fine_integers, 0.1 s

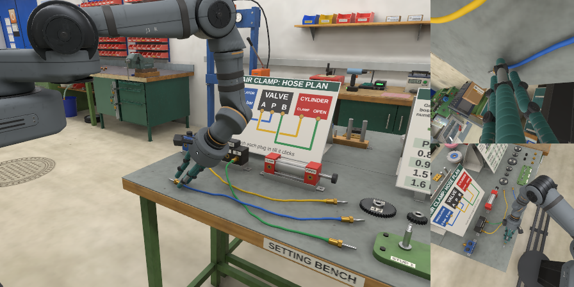R 450 -123 875, 2 63 -78, -1 -78 -63, 26. Camera -158 -671 1283, 77 54 -34, 57 -82 0
45035,-12330,87489,-24632,219,-220,2595

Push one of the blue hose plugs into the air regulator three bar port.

45033,-12339,86889,-24644,234,-243,2599
